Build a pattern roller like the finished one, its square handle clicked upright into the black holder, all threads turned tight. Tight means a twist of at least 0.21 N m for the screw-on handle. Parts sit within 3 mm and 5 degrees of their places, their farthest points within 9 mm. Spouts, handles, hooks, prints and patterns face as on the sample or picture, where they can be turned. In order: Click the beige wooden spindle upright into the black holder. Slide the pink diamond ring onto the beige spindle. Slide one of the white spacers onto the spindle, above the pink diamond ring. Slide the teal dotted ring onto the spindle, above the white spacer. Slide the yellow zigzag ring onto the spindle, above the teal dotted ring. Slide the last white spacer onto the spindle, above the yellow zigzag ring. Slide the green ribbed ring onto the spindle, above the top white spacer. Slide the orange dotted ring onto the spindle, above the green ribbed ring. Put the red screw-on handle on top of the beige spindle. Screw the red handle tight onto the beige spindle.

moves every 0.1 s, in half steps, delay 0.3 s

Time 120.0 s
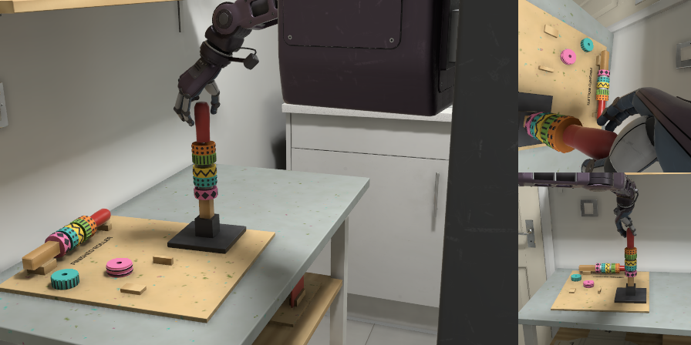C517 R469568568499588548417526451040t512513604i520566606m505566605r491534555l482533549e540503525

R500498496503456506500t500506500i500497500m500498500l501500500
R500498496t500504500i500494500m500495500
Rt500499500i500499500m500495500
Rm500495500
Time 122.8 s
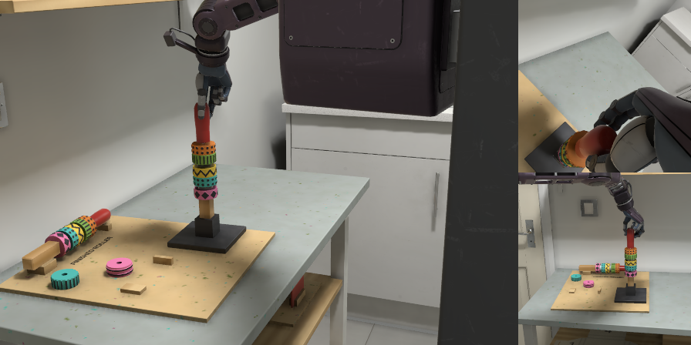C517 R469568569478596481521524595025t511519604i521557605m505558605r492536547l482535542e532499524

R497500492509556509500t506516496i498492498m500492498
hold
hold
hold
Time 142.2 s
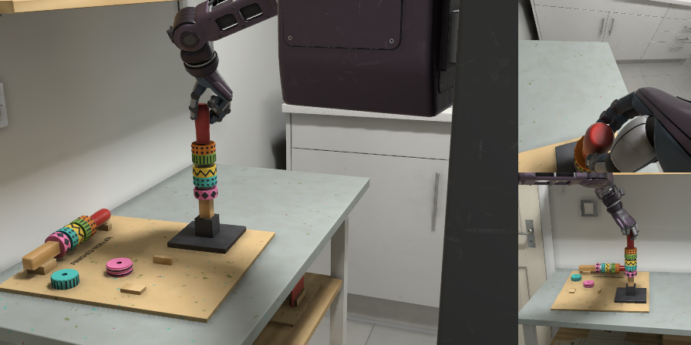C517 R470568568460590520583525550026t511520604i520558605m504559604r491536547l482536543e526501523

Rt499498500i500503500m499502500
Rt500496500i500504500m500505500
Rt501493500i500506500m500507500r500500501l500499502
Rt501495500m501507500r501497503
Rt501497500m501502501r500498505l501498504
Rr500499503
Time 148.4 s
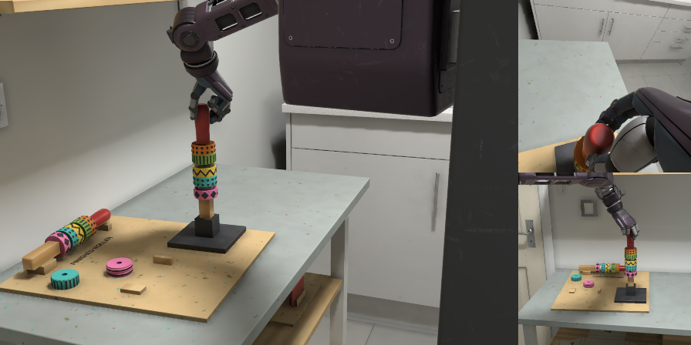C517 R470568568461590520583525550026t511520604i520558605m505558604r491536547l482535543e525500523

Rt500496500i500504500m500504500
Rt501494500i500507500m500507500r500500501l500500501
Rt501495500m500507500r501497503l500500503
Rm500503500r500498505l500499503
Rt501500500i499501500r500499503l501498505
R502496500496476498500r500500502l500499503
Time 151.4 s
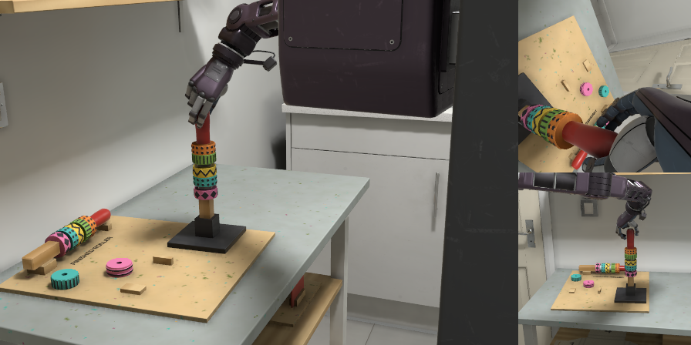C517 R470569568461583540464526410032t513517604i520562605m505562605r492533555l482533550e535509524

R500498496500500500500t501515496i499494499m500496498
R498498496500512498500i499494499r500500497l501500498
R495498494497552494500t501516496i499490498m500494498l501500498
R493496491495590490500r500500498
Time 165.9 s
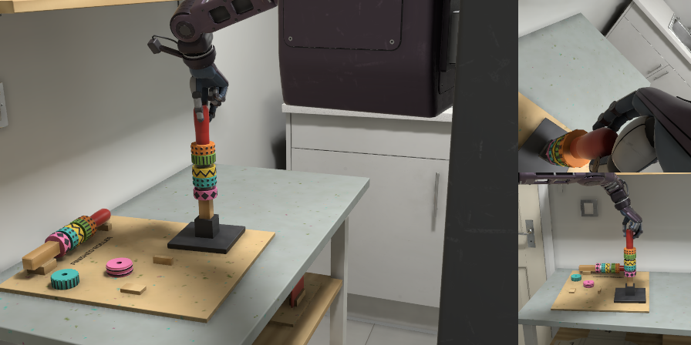C517 R469569569492598481535520591023t506519604i521554606m505555605r492535548l482534543e521500522

Rt513518496i498489497m499494498
R496498498500504500500t515525493i497486496m499491497
R494498499500520500500t515524493i497486495
R494500499498534500500t515523493m500493497e465498487
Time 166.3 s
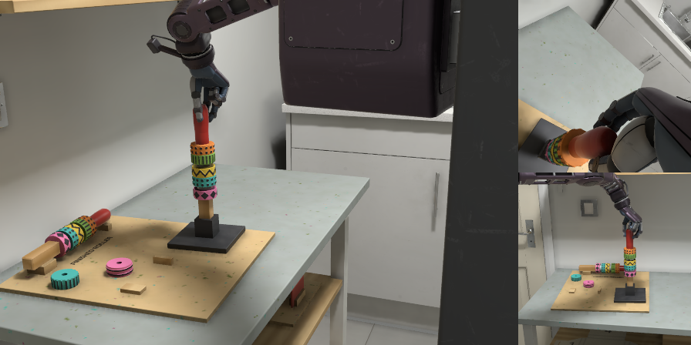C517 R469569568491598482544520588023t507519604i521555605m505554605r492536547l482535543e519500521

R494500499498528500500t514521494i498489496m501495498
Rt514519495i498490497m501496499
R496500502500504500500t513518496m500498500
Rt512517496i498489497
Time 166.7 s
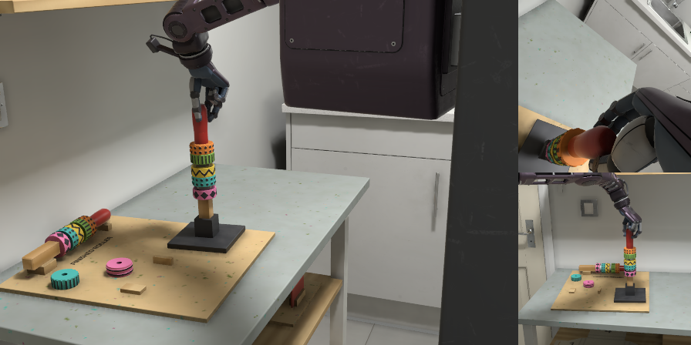C517 R469569568488598483556520580020t507520604i520555605m504551604r491536547l482535543e516500520

Rt512516496i498490497m500499499
Rt511515497i499491498m500501500
Rt507511498i499494498
Rt502504499i500498499m500500501
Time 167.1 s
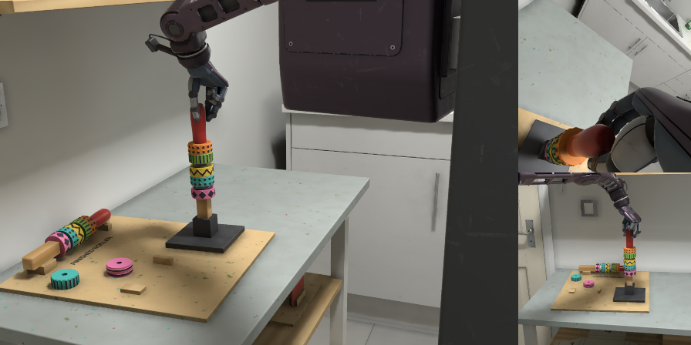C517 R469568568488598484558520579020t508520605i520555605m505550604r491536547l482535543e514500520

Rt499499500i500501500m500501500
R498500502t500498500i500504500m500503500
Rt502498500i500506501m500505500
Rt506496500i500509500m500513501r500499504l501498502
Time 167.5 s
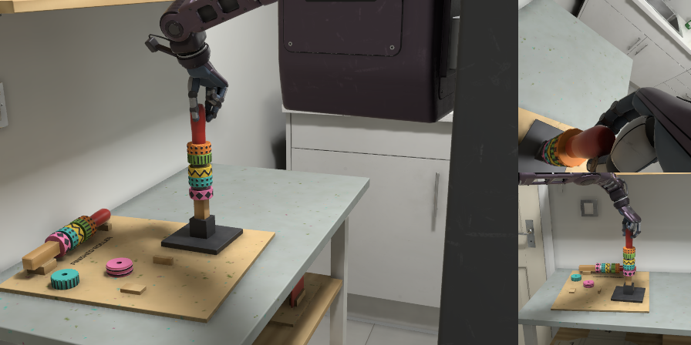C517 R469569568488598484559520578023t508517605i519555605m505551605r491536547l482535543e514500520

Rt508498500r500499503l500499502
Rt509500500r500498506l500499505
Rt507503500r500500503l500499504
Rt506504500m501501500r500500503l500500503
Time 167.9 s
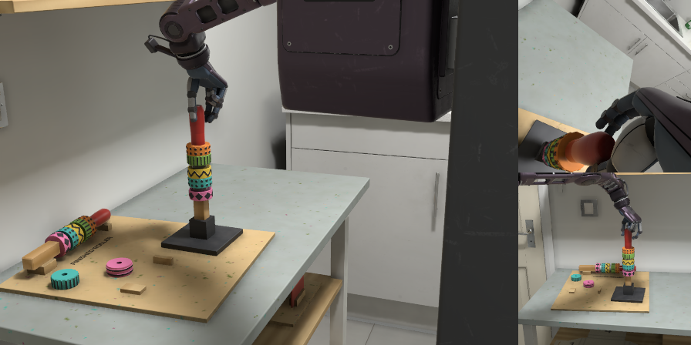C517 R469569569488598484559520578039t508509604i519563606m505560605r491535549l482534544e514500520

R500498498500492500500r500500502
R502498498500456500500t503505499l501500501
R502498498500416500500t501505499r500500501
R502498498500394500500r500500501
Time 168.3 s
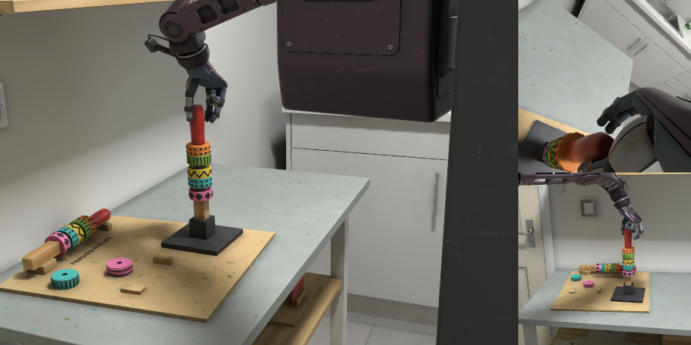C517 R468569569488598484558520579044t515509604i519565605m505565605r491535553l481533548e514500520

R502498498500388500500t497505500l500500501e563492515
R500498496500386500500t496505500
R496498496500384500500
R497500494500386500500t498501500
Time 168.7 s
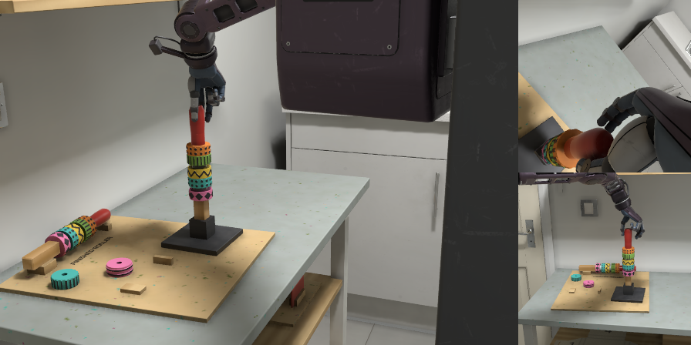C517 R469569569499598480508520598041t517511604i519565605m506565605r491534555l482533549e523499523

R496498496500394502500t499504501i500494500m500494500
R498498496500430502500t499503500i500497500m500497500
R500498496502468500500t501518496i500491498m499491497r500500499l501500499
Rt499504500i501500500m500495500r500499500l501500500
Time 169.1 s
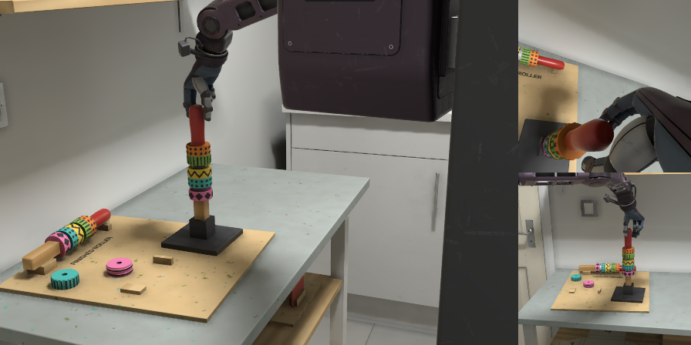C517 R469569568514598484437521574037t514515604i519565605m506565605r491534555l482533550e532500524

Rt499501501
Rt500494501i500501500m500498501r500500501
R502498496t501510497i499493499m500496498r500500499l500500499
Rt503527490i498485497m499489495r500500498l500500498
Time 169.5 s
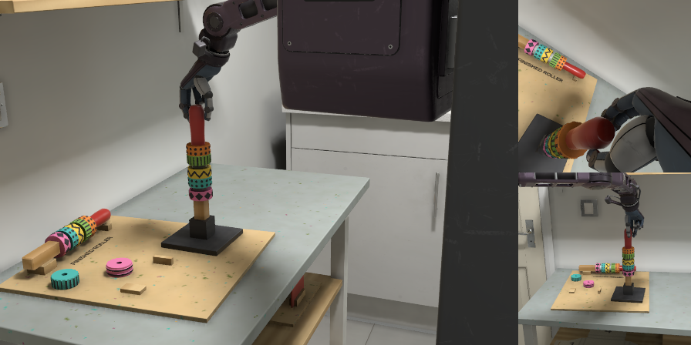C517 R468569569517598488421520558024t513523604i520562605m505557605r491534555l482533550e533502524

Rt505539479i498477493m499483491
Rt506536479i498476492r500500498l500500498
R498498496500504500500t507534480i497472490m500490496r500500498l501500498
R497498492498522500500t505521487i497480493m500492498r500500498e496490500
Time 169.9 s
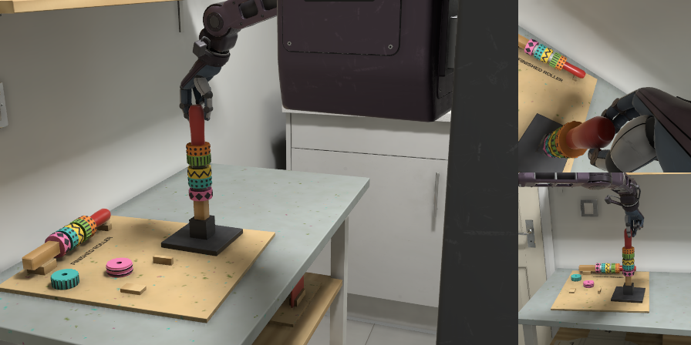C517 R469569569517598488421520558015t512528603i520562605m505549602r492534554l482533549e533502524

R499496490500544500500t501509496i498488496m499495500r500500498l501500498e496484500
R499496490500556500500t500504499i499491498m499499502r500500498e492486499
R497496492500560500500t500498502i500495499m500502503r500500498l500500498e486488499
R497498494500560500500t500495504i501496500m501503503r500500498l500500498
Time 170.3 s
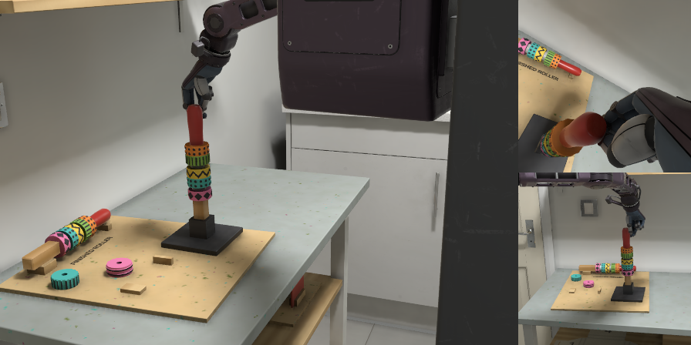C517 R469569569515598486428521566000t515546596i518550603m505540599r492533552l483533546e533501524

R496498496502560500500t499489504i500499500m501509503r500501498
R496498496502560500500t498476507i501504501m501513504r500500504l500499504
R496498496500558500500t498472507
R495498494500538498500t499472506
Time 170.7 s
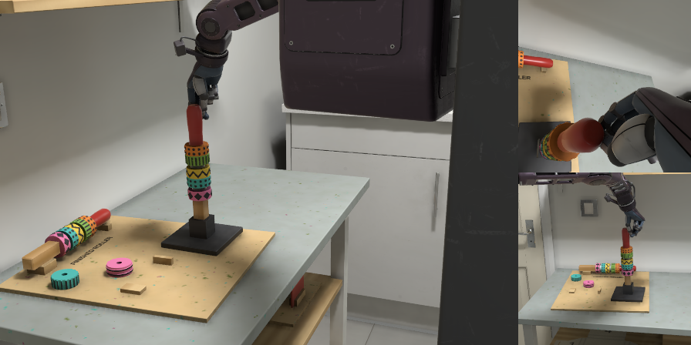C517 R469569569508598481460521589000t514545598i520550604m505541601r492533549l482533544e531498524

Rt502482502r500500502
R497498494502504500500i500501500r500500502l500500501
Rt506496500l500500501
Rt502508499
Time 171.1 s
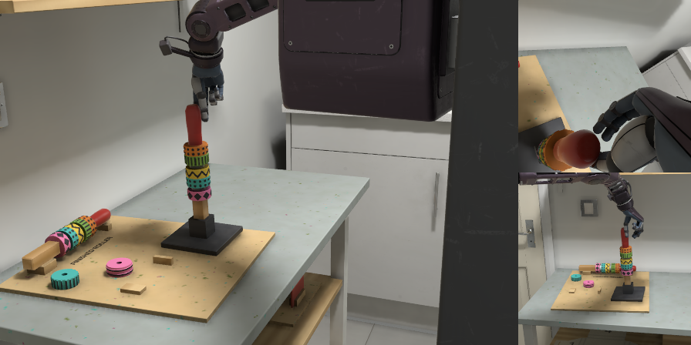C517 R469569569502598479490521597022t508519605i520553605m506553605r492533553l482532548e527498524

Rt500511499r500501501l500501501
Rt499505499i500507500m500507500
Ri499508500
R500498498t500503499
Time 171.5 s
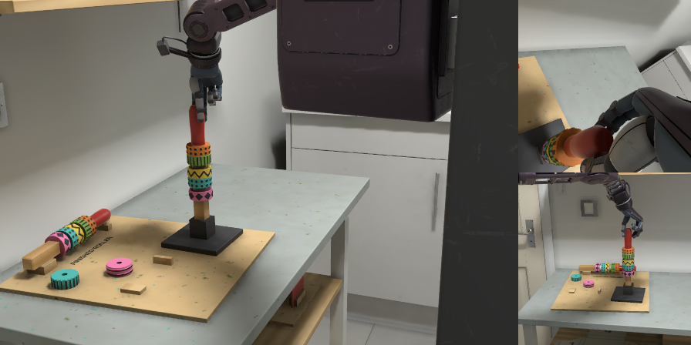C517 R468569569502598480490520597028t513513605i520555605m506554605r492533555l482532549e527498524

Rt500504499i500501500
R498498498t500501499i500502500m500504500
R498498496
R497498494t501498499i500505500m499505500
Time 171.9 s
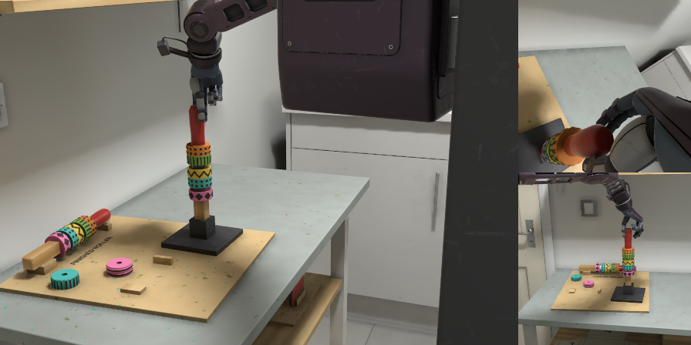C517 R469569568502598480490520597033t512515605i519562605m506560605r492534556l482533550e527498524

R495498492t501498500
R495498492t501498500
R495498490m500501500
R497498492
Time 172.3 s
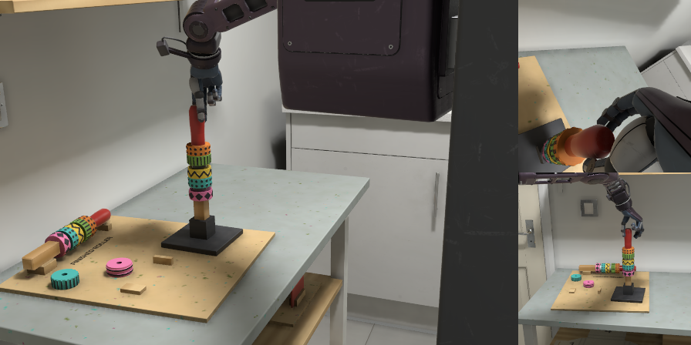C517 R468569568502598480491520597038t512514604i520565605m505565605r492534556l482533550e527498524

hold
R500498496
hold
hold
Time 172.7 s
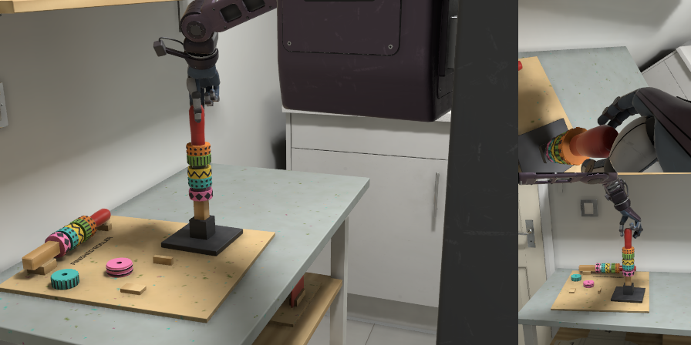C517 R467569567502598480491520597041t513513604i520567605m505566605r492534556l482533550e526498523

R500498496500480500500i500499500m500499500
R498498496500460500500
R498498496500448500500
R498496496500448500500
R497496494500448500500
R497496494500450500500t500506500i500494500m500494500
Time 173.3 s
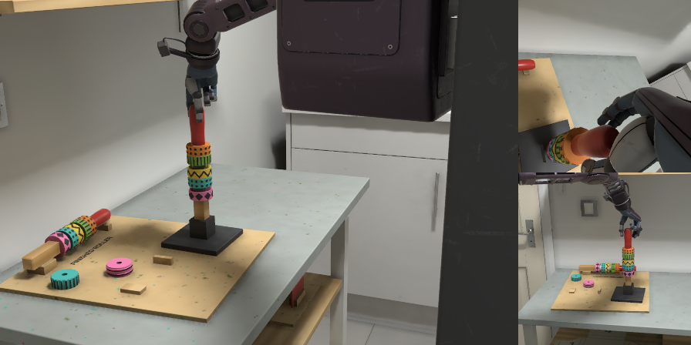C517 R467569567506598480474520594040t513513604i520566605m505566605r492534556l482533550e528498524

R498498496500468500500t500512500i500488500m500489500
Rt500506500i500498500m500498500
R500498498500498500500t502523493i499490497m500490496r500500498l501500498
Rt505540480i498481493m499481491
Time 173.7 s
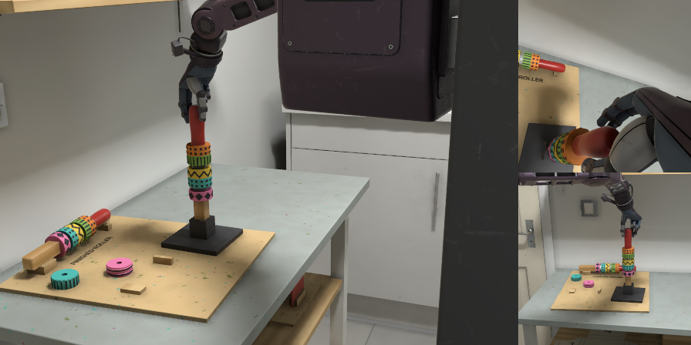C517 R466568566512598483443521580034t513516604i520563605m505562605r492534556l482533550e531499524

Rt507548469i497474489m499475487r500500497
Rl500500498
Rt508548467i496473488m500472485r500500498
Rt507548468i495474489m499472486r500500498l500500498
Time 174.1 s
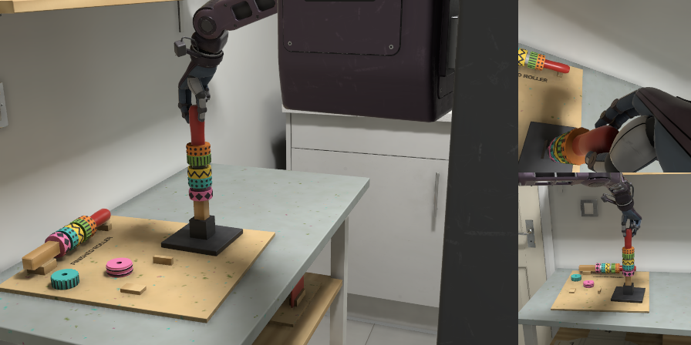C517 R466569566512598483441521578024t513522604i520558604m504559604r492534554l482533548e531500524

Rt507546470i496475490m499473487r500500498l500500498
Rt506544473i496479491m500476488r500500498
Rt505540479i497481494m500480491r500500498l500501498
R502498498500506500500t505535484i499484495m501482492r500500498
R502498498500518500500t504532486i497486496m501483493r500501498
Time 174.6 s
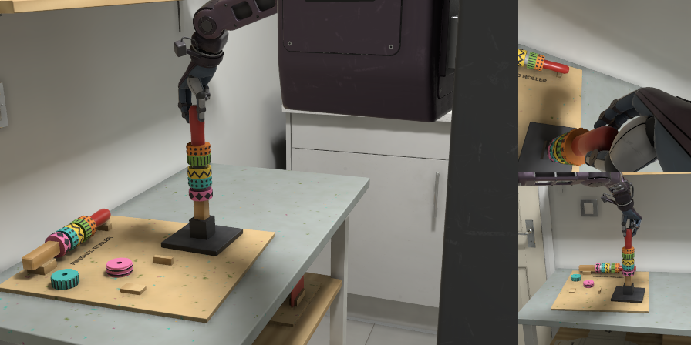C517 R466568567512598484441520578024t513521604i519557605m504558605r492534551l482533545e531500524

R500498498498526500500t503529488i497487496m500485494l500501499e490492499
R500498498498530500500t503527489i497488496
R502498498500524500500t505527490i497489496m500486494r499501499l500501499
R502498498500514498500
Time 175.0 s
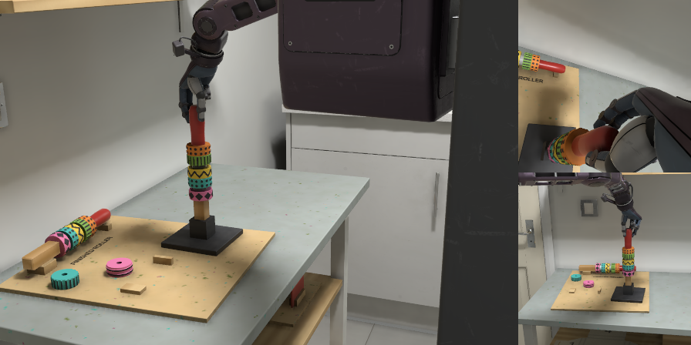C517 R466568566511598483447520582024t512521604i521556605m505559605r492534548l482534544e531499524

Rt508531487i497488496m499483493
Rt510534485i497486496m499482493r500501499
R502498498500500500500t510537483i497484495m498481492
Rt511538481i497483494m498480491
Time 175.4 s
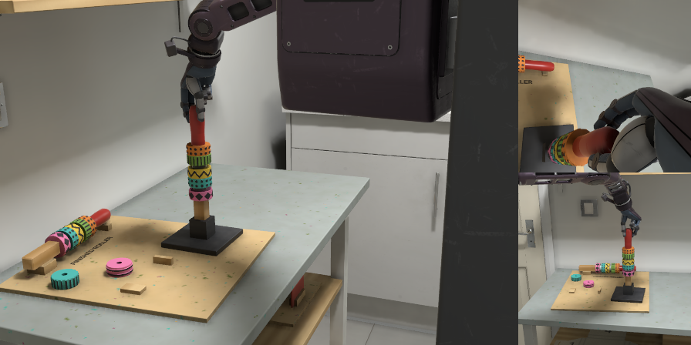C517 R466568566509598482459520589024t509521604i521556605m506559605r491535547l482535543e530498524

Rt511538482i497484494
R504498498500504500500t512536483i497485495m500481492
R502498498498514500500
R500498498498522498500t512535484i497486495m499482492
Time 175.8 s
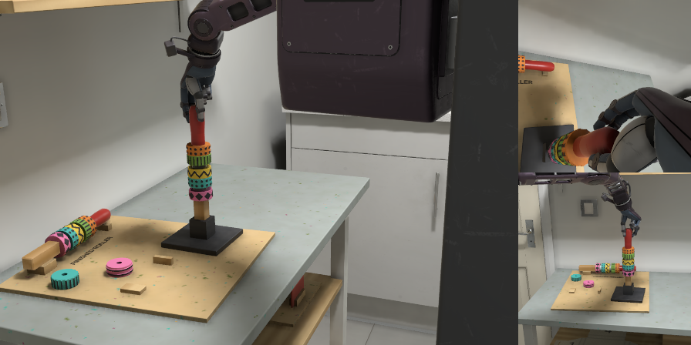C517 R466568566508598482458520589023t509521604i521555605m505559605r492536547l482535543e529498524

R498498496500518498500t512534485i496486495m498482493
R500498496t513533486i496487496m498483493
Rt515532486i497488496
hold
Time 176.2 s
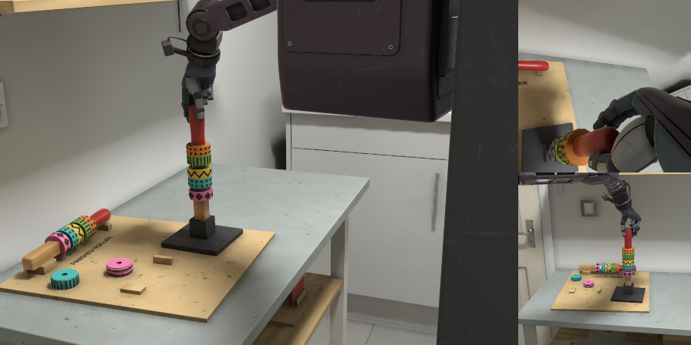C517 R466568566507598480466521592023t508521604i521555605m506559605r492536547l482535543e529498524

Rt512531486
R504498498500494500500t506517495i498494498m500491497
R504498498500478500500t499500500i499500500m500499500
R504498498500476500500t498498500i500502500m500502500
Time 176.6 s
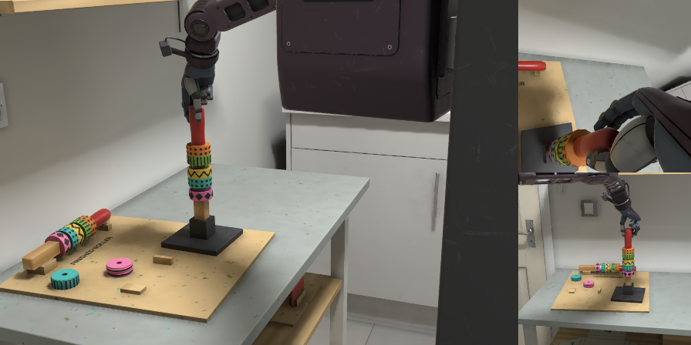C517 R466569566507598481467520592023t512521604i520555605m505559605r492536547l482535543e528498524

R504498498500486500500t498496500i500504500m500504500
Rt499491499i500509500m500509500r500499502l500499502
R502498496i500510500m500506500r500499503l500499503
Rt501496500i500505500m500502500r500497504l501498505
